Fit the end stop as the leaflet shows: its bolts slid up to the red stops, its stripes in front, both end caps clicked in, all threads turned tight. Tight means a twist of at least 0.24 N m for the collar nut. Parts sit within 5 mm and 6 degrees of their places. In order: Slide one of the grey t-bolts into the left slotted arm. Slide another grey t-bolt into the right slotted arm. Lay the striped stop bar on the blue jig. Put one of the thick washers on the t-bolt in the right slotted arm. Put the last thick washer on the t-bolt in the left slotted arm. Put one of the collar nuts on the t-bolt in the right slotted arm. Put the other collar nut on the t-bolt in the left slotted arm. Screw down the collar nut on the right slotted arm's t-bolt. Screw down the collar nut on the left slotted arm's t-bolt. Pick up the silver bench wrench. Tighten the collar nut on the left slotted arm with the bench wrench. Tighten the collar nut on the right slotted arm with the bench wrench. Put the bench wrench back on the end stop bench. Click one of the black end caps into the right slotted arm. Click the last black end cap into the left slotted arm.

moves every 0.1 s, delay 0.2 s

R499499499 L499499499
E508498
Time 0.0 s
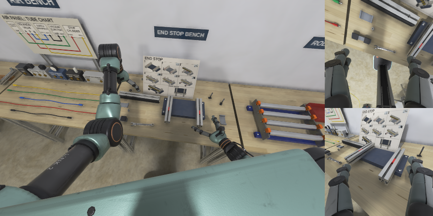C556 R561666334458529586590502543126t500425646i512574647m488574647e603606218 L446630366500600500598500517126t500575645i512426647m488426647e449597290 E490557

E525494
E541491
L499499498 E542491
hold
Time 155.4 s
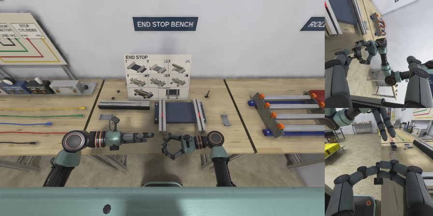C554 R500642297403522495495500600002t500489629i512508631m488507631e558627219 L483613298596524516527409470126t500575645i512426647m488426647e406618214 E500554

hold
hold
hold
hold
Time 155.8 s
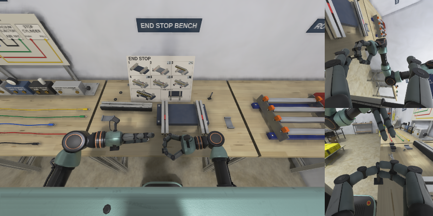C554 R499642298403522495495500600002t500489629i512508631m488507631e555627222 L483613299596524516528409470126t500575645i512426647m488426647e404618216 E500554

hold
hold
hold
hold
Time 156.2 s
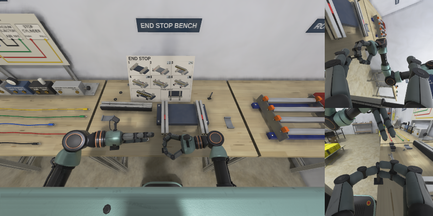C554 R499642298403522495495500600002t500489629i512508631m488507631e556627221 L483613299596524516528409470126t500575645i512426647m488426647e405618216 E500554

R501499505
R501499513
R502500523
R503500530
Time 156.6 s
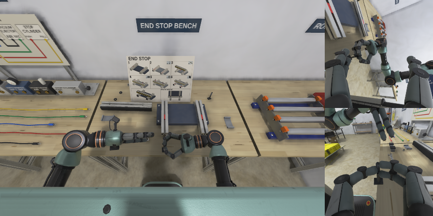C554 R499642302403522495495500600002t500489629i512508631m488507631e556628225 L483613299596524516528409470126t500575645i512426647m488426647e405618216 E500554

R503499527
R502499518
R501499508
hold
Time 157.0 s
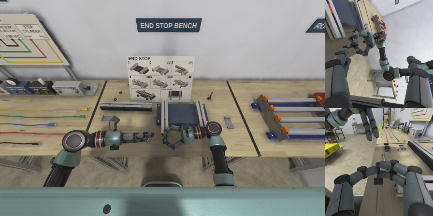C554 R500642311403522495494500600002t500489629i512508631m488507631e557629235 L483613299596524516528409470126t500575645i512426647m488426647e405618215 E500554

hold
hold
hold
hold
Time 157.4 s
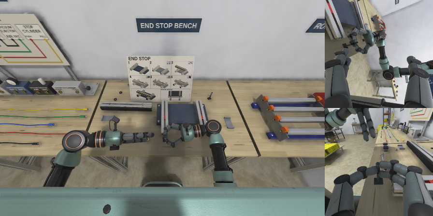C554 R500642312403522495495500600002t500489629i512508631m488507631e557629235 L483613299596524516528409470126t500575645i512426647m488426647e405618216 E500554

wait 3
R500500502501501499500
R501500505502503498500
R501499508503504497500
R501500508502504497500
R500499508502503498500
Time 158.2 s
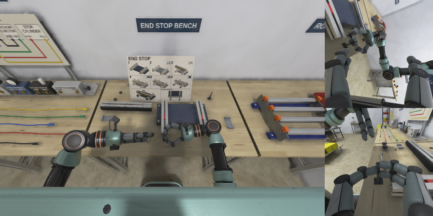C554 R500643314403525499498498600002t500489629i512508631m488507631e557629235 L483613299596524516528409470126t500575645i512426647m488426647e405618216 E500554

R500499507501503498500
R500499506
R501499505
R501500505
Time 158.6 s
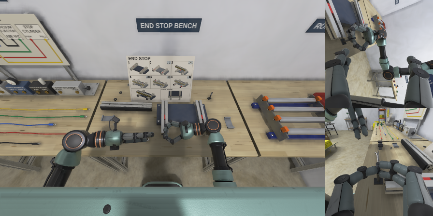C554 R500643317404527503502497600002t500489629i512508631m488507631e557629237 L483613299596524516528409470126t500575645i512426647m488426647e405618216 E500554

R501500504
R500499502
R500499500501500500500
hold
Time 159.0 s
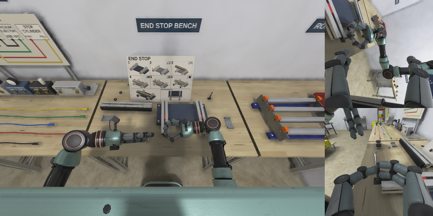C554 R500643319404527503502497600001t500489629i512508631m488507631e557629238 L483613299596524516528409470126t500575645i512426647m488426647e405618216 E500554

hold
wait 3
R500499501t500508495
R501499506
R501499510
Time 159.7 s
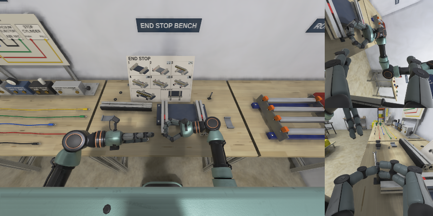C554 R500643320404527503502496600001t500489629i512508631m488507631e557629239 L483613299596524516528409470126t500575645i512426647m488426647e405618216 E500554

R501499513
R500499514
R500499515
R500499515
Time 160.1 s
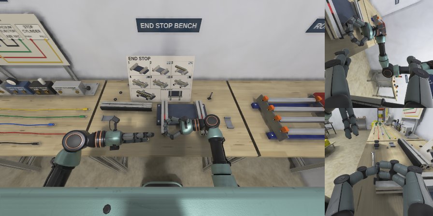C554 R500643325404527503502496600001t500489629i512508631m488507631e557629244 L483613299596524516528409470126t500575645i512426647m488426647e405618216 E500554

R500499514
R501498514
R501499515
R500499514500500500500
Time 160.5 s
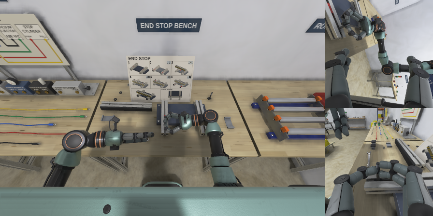C554 R500643332404527503502496600001t500489629i512508631m488507631e557628250 L483613299596524516528409470126t500575645i512426647m488426647e405618216 E500554

R500499512
R500499508
hold
hold
